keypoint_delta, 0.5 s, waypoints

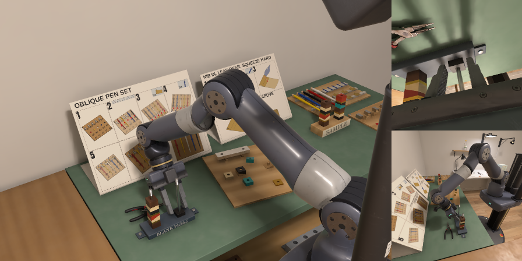R -92 841 957, 29 85 -45, 85 -1 53, 36. Base. Camera 876, -2 52 85, 100 4 0

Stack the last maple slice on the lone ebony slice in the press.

R557482577485500498492500487 B500500500
